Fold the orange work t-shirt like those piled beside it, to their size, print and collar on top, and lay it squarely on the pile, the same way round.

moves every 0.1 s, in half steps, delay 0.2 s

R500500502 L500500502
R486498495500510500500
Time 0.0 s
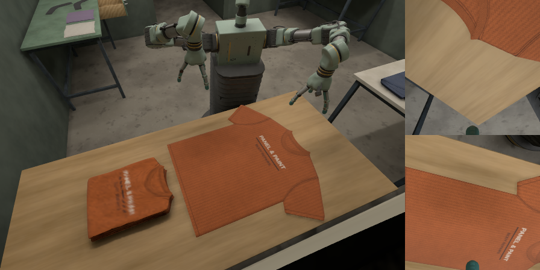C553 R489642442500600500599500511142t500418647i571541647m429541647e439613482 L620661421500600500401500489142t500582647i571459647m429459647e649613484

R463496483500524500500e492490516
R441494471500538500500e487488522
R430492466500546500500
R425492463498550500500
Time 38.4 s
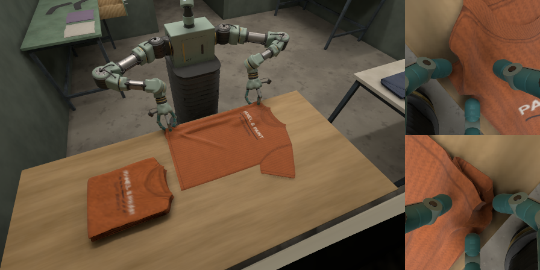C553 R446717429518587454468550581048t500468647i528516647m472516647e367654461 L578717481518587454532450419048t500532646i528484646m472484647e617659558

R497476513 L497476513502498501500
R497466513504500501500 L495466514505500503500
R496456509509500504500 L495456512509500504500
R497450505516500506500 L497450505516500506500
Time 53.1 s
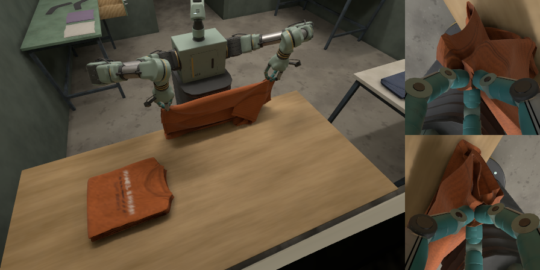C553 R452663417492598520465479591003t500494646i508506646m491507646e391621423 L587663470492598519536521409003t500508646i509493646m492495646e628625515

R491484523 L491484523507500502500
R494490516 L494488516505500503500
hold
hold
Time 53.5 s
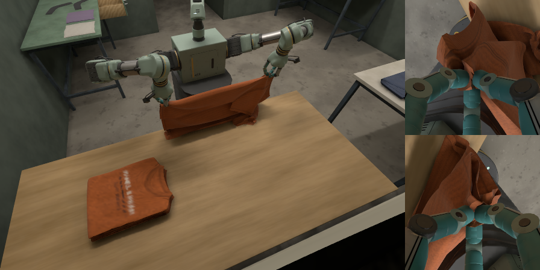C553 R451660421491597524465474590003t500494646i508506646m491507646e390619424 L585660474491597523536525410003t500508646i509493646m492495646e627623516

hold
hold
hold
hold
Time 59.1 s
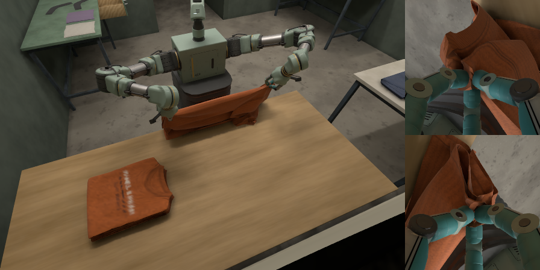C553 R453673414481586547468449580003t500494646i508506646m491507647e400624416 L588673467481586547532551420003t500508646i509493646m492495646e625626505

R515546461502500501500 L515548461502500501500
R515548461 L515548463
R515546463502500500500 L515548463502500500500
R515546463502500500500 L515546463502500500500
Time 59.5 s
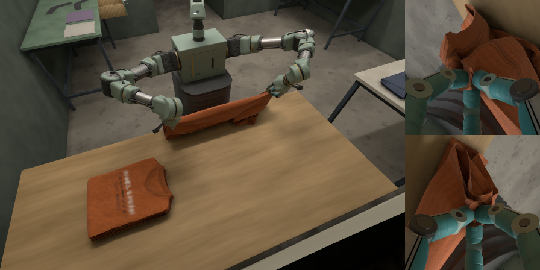C553 R456681407480585549469447579003t500494646i508506646m491507647e405627412 L591681461481585549531553421003t500507646i509493646m492495646e624628499

R514546464 L514546464
R514546464 L514544466
R514546466500500502500 L514544466500500502500
R513544468 L515542467
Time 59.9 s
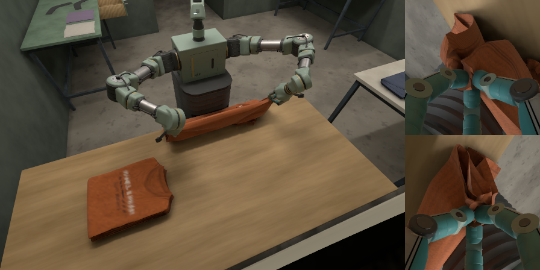C553 R458688401480584550469446578003t500494646i508506646m491507647e410630409 L593688455481584550531554422003t500507646i509493646m492495646e622632493

R513542468 L513542468
R511538470500500500500 L513540470500500500500
R512538472 L512538472
R510534475 L510536475
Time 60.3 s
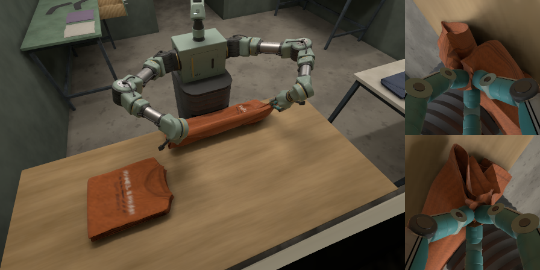C553 R461695396480584550469446578003t500494646i508506646m491507647e415633407 L595694449480584550531554422003t500507646i509493646m492495646e621635488

R509534477 L509534477
R507530480500500500500 L507530480
R506526482 L508526482
R505518488
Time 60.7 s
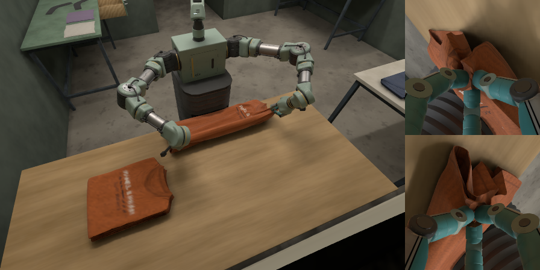C553 R462700391480584550469446578003t500494646i508506646m491507647e420636405 L597700445480584551531555422003t500507646i509493646m492495646e619638484

R502510493 L502510493
L502504500500500500500
hold
hold
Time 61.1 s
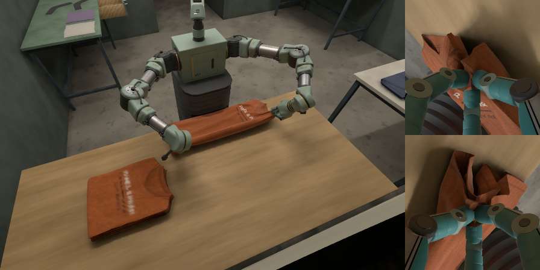C553 R463703389480584551469445578003t500494646i508506646m491507647e423638404 L598703443480584551531555422003t500507646i509493646m492495646e617640482

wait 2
R501506498 L501506496
R504510491 L503510489
R506516484 L506518482
R507520480 L509522477500500498500
R510524475 L510524475
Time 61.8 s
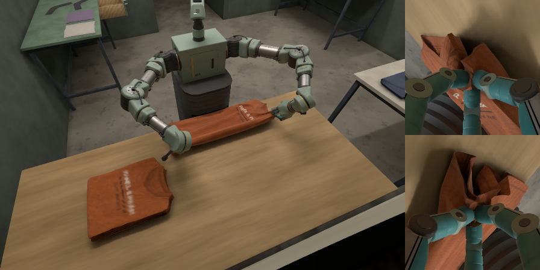C553 R463703388480584550469446578003t500494646i508506646m491507647e423639404 L598703442480584551531555422003t500507646i509493646m492495646e617640481

R512526472 L512526472498500499500
R511528470498498499500 L511526470
R513528470 L513528468496500499500
R511528468 L513528468
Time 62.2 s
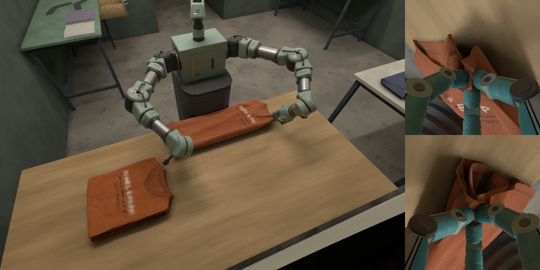C553 R465707385480584551469445578003t500494646i508506646m491507647e428641402 L600707438480584551531555422003t500507646i509493646m492495646e614642477

R513526468496500499500 L513528468
R513526468 L513526468497500497500
R513526470495500497500 L513524470495500497500
R511524470 L512522472
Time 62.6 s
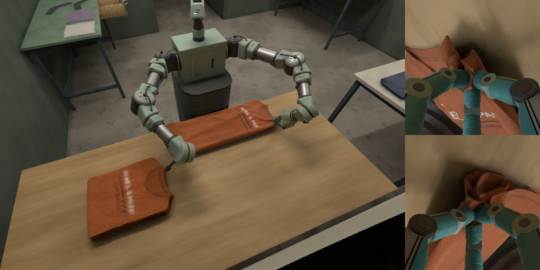C553 R467711379480584550468446578003t500494646i508506646m491507647e434644401 L602711433480585549531553421003t500507646i509493646m492495646e611645472

R510522475495500497500 L512520474495500497500
R509518477 L509518477
R508514482496500499500 L507516480
R505510486 L505512486498500499500
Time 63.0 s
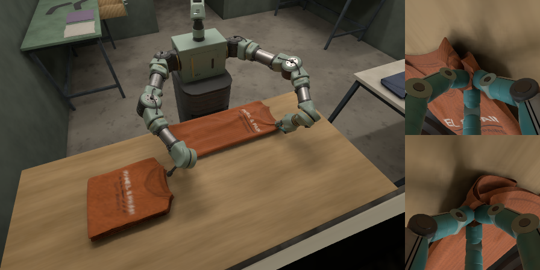C553 R469715374481586548468448579003t500494646i508506646m491507647e440647401 L604714428481586548532551420003t500507646i509493646m492495646e607648468

L502506493
hold
hold
hold
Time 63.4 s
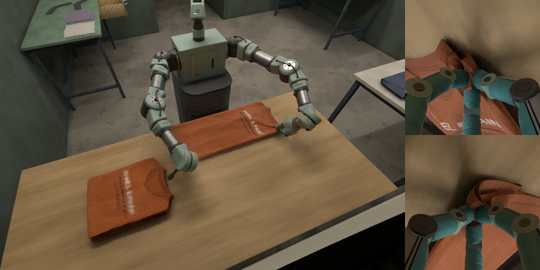C553 R470717371481586547468450580003t500494646i508506646m491507647e443649401 L605717425482586547532550420003t500507646i509493646m492495646e604649465

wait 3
R500502500 L500502500
R501502496 L503502495500500502500
R500504494 L504504493
R500504494 L504504491
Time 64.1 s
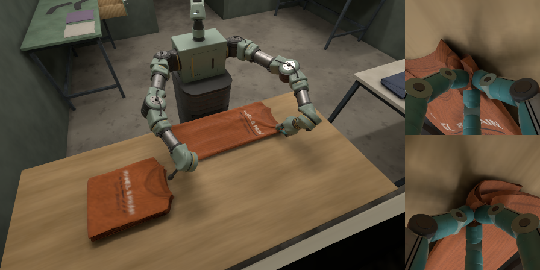C553 R470717371481587547468450580003t500494646i508506646m491507647e443649401 L605717424482587547532550420003t500507646i509493646m492495646e604649465

R501502496 L502504493498500500500
hold
hold
L499500502
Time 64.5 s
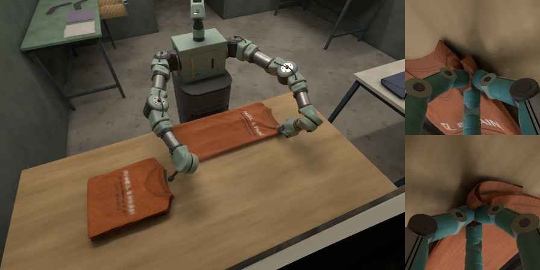C553 R471717370481586547468450580003t500494646i508506646m491507647e446650401 L606717423481586547532550420003t500507646i509493646m492495646e602651462

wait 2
Rt500528479i470481471m534478469 Lt500473480i468520471m532519471
Rt500517487i480486482m524484480 Lt500484488i478514482m522513482
Rt500493497i501499496m501497495 Lt500506497i500502496m500501496
Rt500479500i518509501m484507500 Lt500522501i517492501m483491501
Rt500475501i521511502m481510501 Lt500524501i520489501m480488502
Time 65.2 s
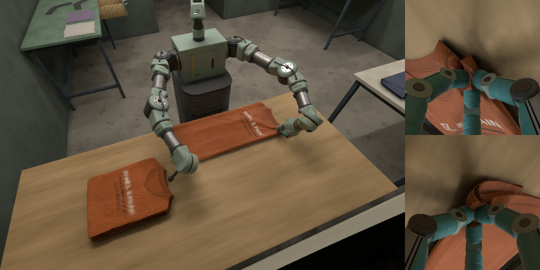C553 R471717370481586547468450580003t500494646i508506646m491507647e446650401 L606717423481587546532550419003t500508646i509494646m492495646e602651463

Rt500478502i520512503m480512502 Lt500521502i520488503m479487503
Rt500491501i509505501m491506501 Lt500508500i509495501m490494501
Rt500499500i502501500m498502500 Lt500501500i502499500m498498500
Rm501499500 Lt500499500m501501500
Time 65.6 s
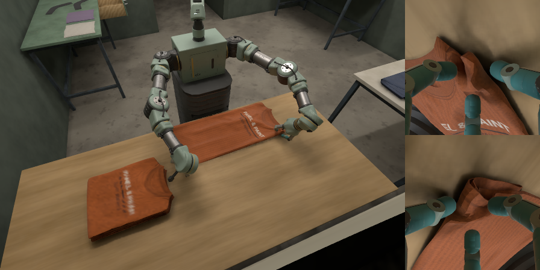C553 R471717370481586547468450580044t500469646i526515646m474514646e446650401 L606717423481587546532550419044t500532647i526485646m475486647e602651463

hold
Lt500499500
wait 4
R499500502498502500500 L500498502
R500498502 L500496502
R500494500 L500492500
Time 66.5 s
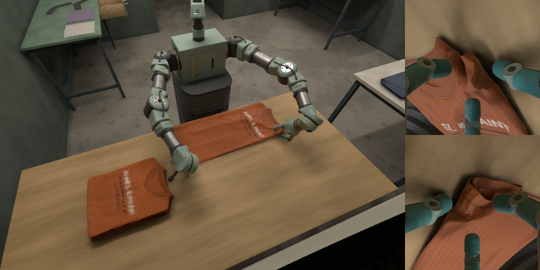C553 R471717370481586547468450580048t500468646i528516647m472516646e446650401 L606717423481587546532550419048t500532646i528484646m472484647e602651463

R500492500 L500490500
R502488500498500499500 L500488498500500498500
R501484498495500497500 L501484498498500499500
R501478498493500498500 L501478498493500498500
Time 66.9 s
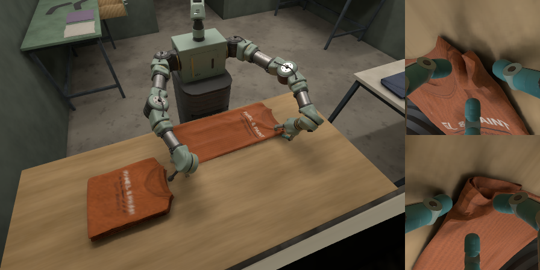C553 R471716369482587546468450581048t500468646i528516647m472516646e446649401 L606716422481587546532550419048t500532646i528484646m472484647e601650462

R501470498491500496500 L501470498491500496500
R501464498486500495500 L501462498486500493500
R500456500482500492500 L500456500482500492500
R497450503477500489500 L499450504477500489500
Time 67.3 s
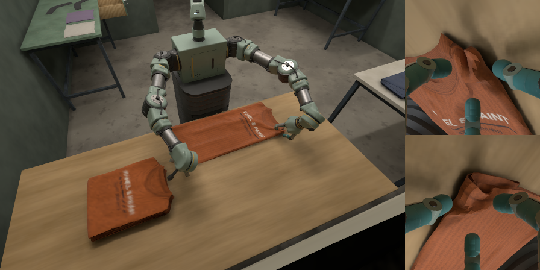C553 R471713368483588544468453582048t500468646i528516647m472516646e444647401 L606713421482588544532547418048t500532646i528484646m472484647e602648463

R496444509472500488500 L496444507472500488500
R495442514468500487500 L495442514468500487500
R494442518466500488500 L492442518466500488500
R492444525466500486500 L491444523464500488500
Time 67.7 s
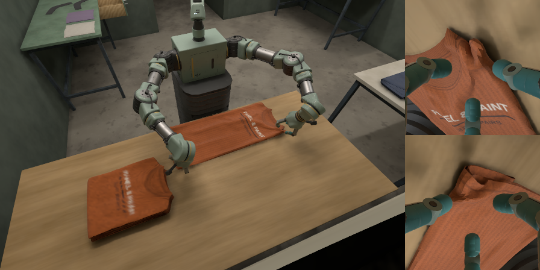C553 R471706368487593533466464587048t500468646i528516647m472516646e434640402 L606706421487593534534536413048t500532646i528484646m472484647e609641471

R490448527467500485500 L490448525466500488500
R493462520475500490500 L491462521475498492500
R495478514486500493500
L497492505493500498500
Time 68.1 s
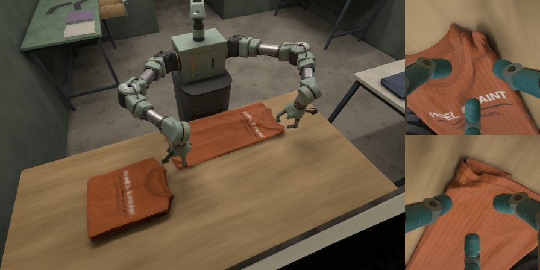C553 R470697371493599516464483592048t500468646i528516647m472516646e419635405 L606697423494598516536517408048t500532646i528484646m472484647e618636484

hold
hold
R499500502 L499500502500500500500
hold
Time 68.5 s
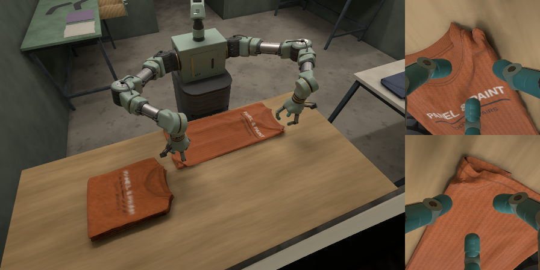C553 R470695372496599509464490593048t500468646i528516647m472516646e415634407 L605694424496599510537511408048t500532646i528484646m472484647e620635488

hold
B498499495
B490498482
B480497464
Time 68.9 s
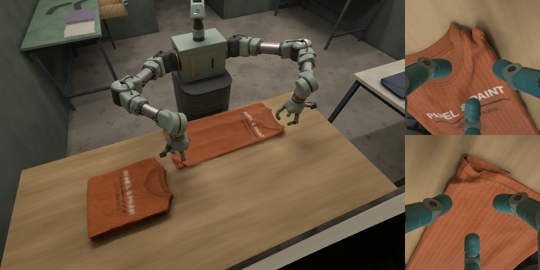C553 R470695372496599509464490593048t500468646i528516647m472516646e415634407 L605694424496599510537511408048t500532646i528484646m472484647e620635488

B472495449
B468494440
B468495440
B472496447
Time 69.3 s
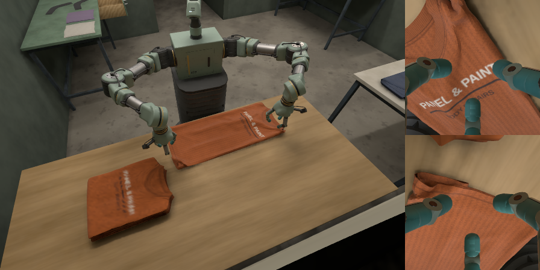C553 R448694383497599510475490596048t500468646i528516647m472516646e400634421 L588694420497599510526511404048t500532646i528484646m472484647e613635482

B480497461
B490498479
hold
hold
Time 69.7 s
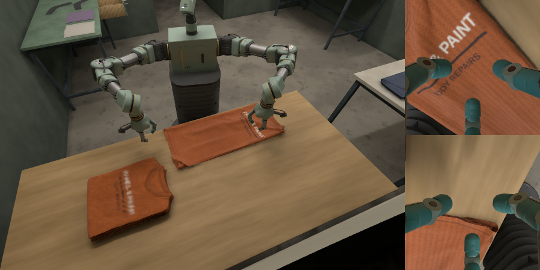C553 R423694400499600510488490599048t500468646i528516647m472516646e380634446 L567694416499599510512510401048t500532646i528484646m472484647e599635473

hold
L500498506
hold
hold
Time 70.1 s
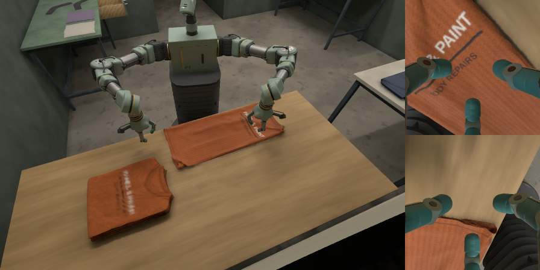C553 R423695399499599510489490599048t500468646i528516647m472516646e379634447 L567695415499599511512511401048t500532646i528484646m472484647e598635472

hold
R515500511498504500500 L496502499498504500500
R530500519498510500500 L491500498498510500500
R545500530496514501500 L486500495496516501500
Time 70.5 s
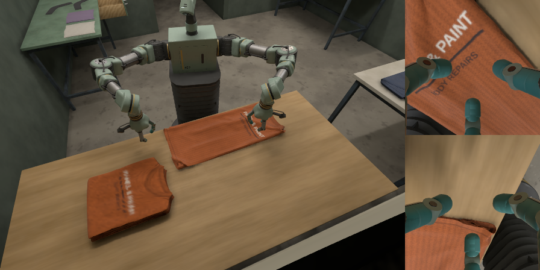C553 R423695399499599510489490599048t500468646i528516647m472516646e379634447 L567694416499599511512511401048t500532646i528484646m472484647e598635473

R554502534496518501500 L484500494496518501500
R559502539496520501500 L482502492496520501500
R566502541496522501500 L479502491494522501500
R571502544494524501500 L477502489494526501500
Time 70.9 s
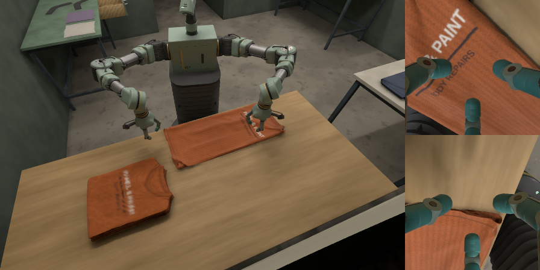C553 R430695403499600508496491600048t500468646i528516647m472516646e379634447 L565694414499600509504509400048t500532646i528484646m472484647e598635472

R576502547494526501500 L476502487494528501500
R581504550494530501500 L476504487494528501500
R583504551496530499500 L476504487494530501500
R585506553496532499500 L474504488494532501500
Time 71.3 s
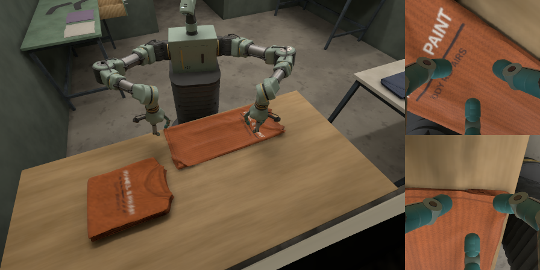C553 R441695410499600506510495599048t500468646i528516647m472516646e382635445 L562695412500600506490506401048t500532646i528484646m472484647e596635471

R588504554496534499500 L472506486496534501500
R590506556496534501500 L472506486496534501500
R590506556496536501500 L471508484496534501500
R592506555496536499500 L474508486496536501500
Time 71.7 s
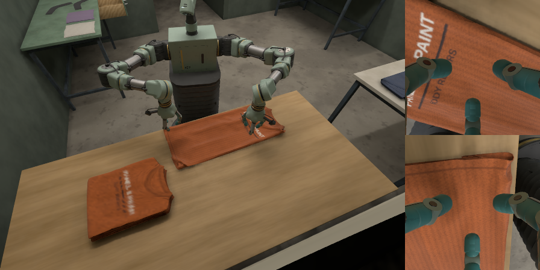C553 R454696418499600503527497596048t500468646i528516647m472516646e388637442 L558695410500600504473503404048t500532646i528484646m472484647e594635469

R593508557496536499500 L472508486496536501500
R593508557498536499500 L471508484496538501500
R592508555498538499500 L471508484496538501500
R590510556498538499500 L471508484496538501500
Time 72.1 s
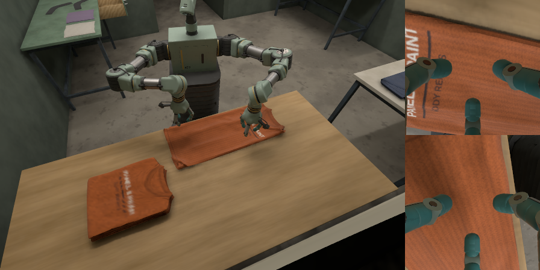C553 R469696426499600501545499589048t500468646i528516647m472516646e399639437 L554696407500600502455502411048t500532646i528484646m472484647e591635466

R590510554498538500500 L471508484498536500500
R588510554500538500500 L471510484498536500500
R587512552500536500500 L471512484498536499500
R584516549500536498500 L472516486498536500500
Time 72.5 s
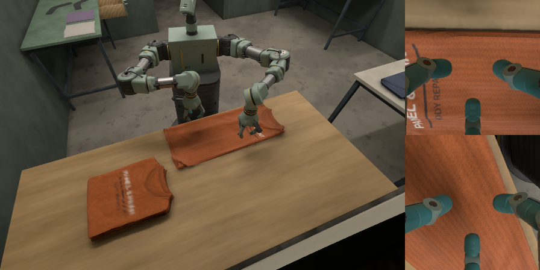C553 R483698434499600500562501578048t500468646i528516647m472516646e412641434 L549698404500600501438500422048t500532646i528484646m472484647e588636464

R580518548500536498500 L474518486500536500500
R578524547500534498500 L474522488500534500500
R573526544500534500500 L476524487500534500500
R570528542500532500500 L476526487500532500500
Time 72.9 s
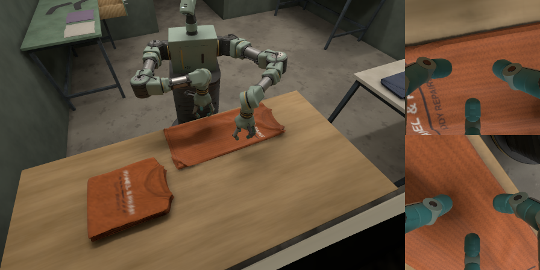C553 R497700442500600500576500565048t500468646i528516647m472516646e426645432 L545700402500600500424500435048t500532646i528484646m472484647e584636461

R566528539500530500500 L479526489500530500500
R561526536500528498500 L479528491500528500500
R554526534500526498500 L481526490498526500500
R549524531500524498500 L484524492498524500500
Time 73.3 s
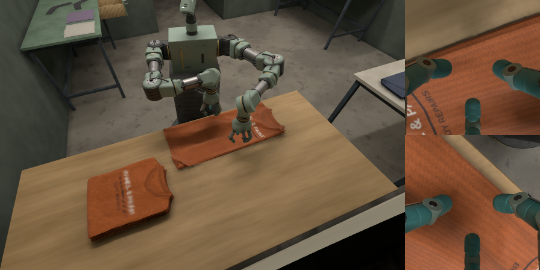C553 R508704448499600500586501550048t500468646i528516647m472516646e439649433 L542704400500600500414500450048t500532646i528484646m472484647e581638458

R542522527500522500500 L485520491498522500500
R530516519 L489514497
hold
L496504501
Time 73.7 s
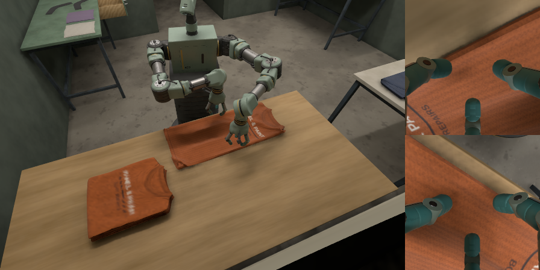C553 R516708452500600500592500539048t500468646i528516647m472516646e448653434 L539708398500600500408500461048t500532646i528484646m472484647e578640456

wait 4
R499500502
L498500500
hold
hold
hold
R498510500 L499510502
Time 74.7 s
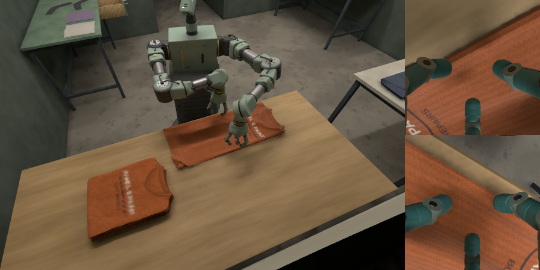C553 R517708453500600500593500537048t500468646i528516647m472516646e450654435 L539708398499600500407499463048t500532646i528484646m472484647e577641456

R498522500 L499522502
R498534500 L499534502500500498500
R500540500 L499540502
R500540498500502498500 L499540504
R500536500 L499536504
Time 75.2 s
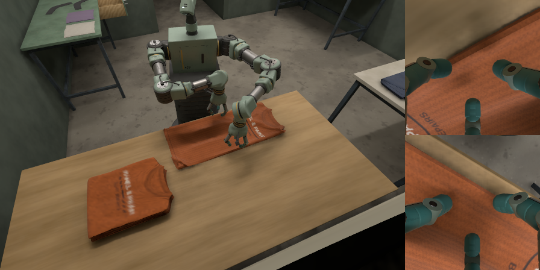C553 R517711453500600500593500537048t500468646i528516647m472516646e450656435 L538711398500600500407500463048t500532646i528484646m472484647e577642456

R498526500 L499526502
hold
hold
hold
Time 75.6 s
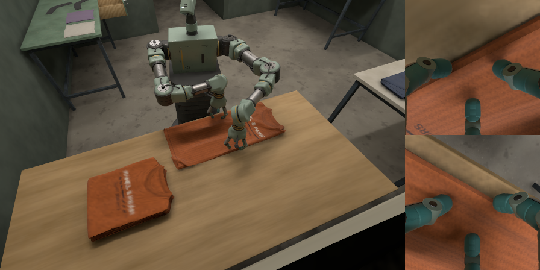C553 R517717453500600500593500536048t500468646i528516647m472516646e449660435 L538717398500600500407500463048t500532646i528484646m472484647e577646455

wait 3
R498502500
hold
hold
R500502500 L500502502
R500504500 L500504502
R500508500 L500506502
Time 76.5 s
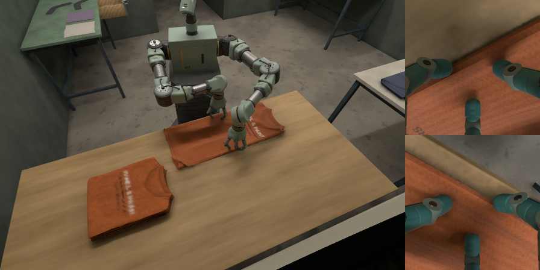C553 R517717453500600500593500536048t500468646i528516647m472516646e449661435 L538717398500600500407500463048t500532646i528484646m472484647e577646455

R499510502 L499508502
R499510502 L499508502
R499510502 L499510502
R499510502 L499510502
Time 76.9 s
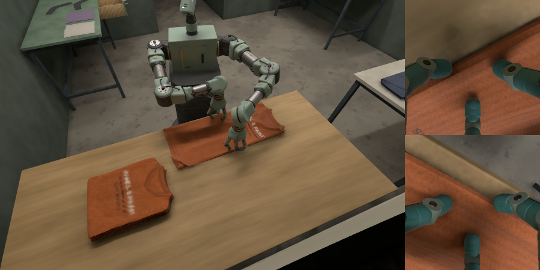C553 R517718453500600500593500536048t500468646i528516647m472516646e449661435 L539718398500600500407500463048t500532646i528484646m472484647e577647455

R498510500 L499510502
R498510500 L499508502
R498510500 L499508502
L499510502
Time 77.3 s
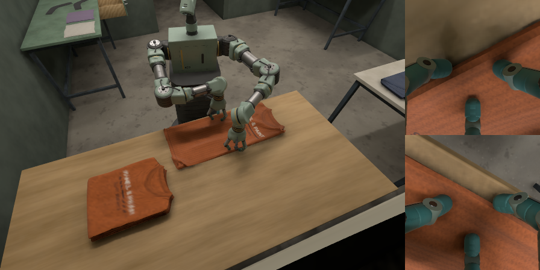C553 R517720453500600500593500536048t500468646i528516647m472516646e449662435 L539720398500600500407500463048t500532646i528484646m472484647e577647455

R499508502
Rm501500501
hold
Rt500499501
hold
Lt500501501m500500501
hold
